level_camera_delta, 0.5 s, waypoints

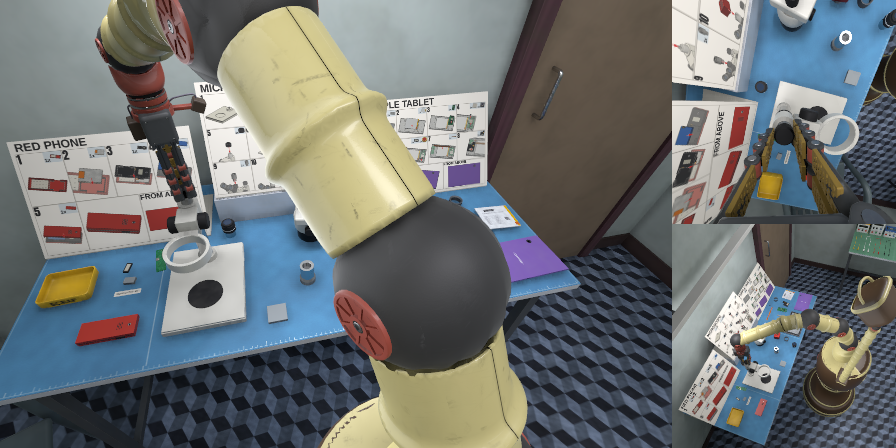R -328 447 585, 1 100 -1, 49 -1 -87, 30. Base. Camera 695, 1 69 72, 100 -1 0

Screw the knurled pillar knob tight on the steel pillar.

R500500500501629500491 B500500500
